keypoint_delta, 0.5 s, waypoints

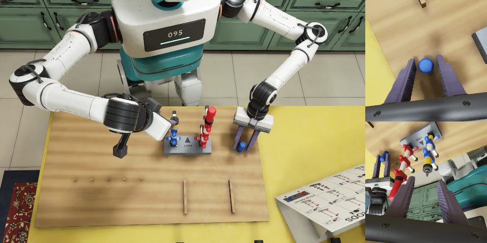R -17 746 362, 30 87 39, -80 0 60, 44. L 275 1049 399, -10 93 -36, -96 0 28, 41. Base. Camera 1103, 4 90 43, 100 -5 0

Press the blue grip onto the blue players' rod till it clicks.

R500500500 L500506500538500489462500511 B500500500
